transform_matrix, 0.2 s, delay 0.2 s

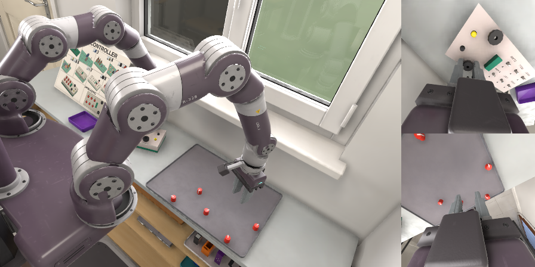R 404 -371 860, 0 0 -100, -39 -92 0, 32. L 500 109 800, 0 0 -100, -80 60 0, 24. Base. Camera -137 -519 1507, 66 41 -63, 60 -79 13
right matrix: 0.921 -0.390 0.001 0.404 -0.390 -0.921 0.002 -0.371 0.000 -0.002 -1.000 0.860; gripper: 0.032
left matrix: -0.598 -0.802 -0.001 0.500 -0.802 0.598 0.001 0.109 0.000 0.001 -1.000 0.800; gripper: 0.024
base: 0.000 0.000 0.000

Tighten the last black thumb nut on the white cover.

left matrix: -0.584 -0.812 -0.002 0.500 -0.812 0.584 0.001 0.109 0.000 0.003 -1.000 0.800; gripper: 0.039
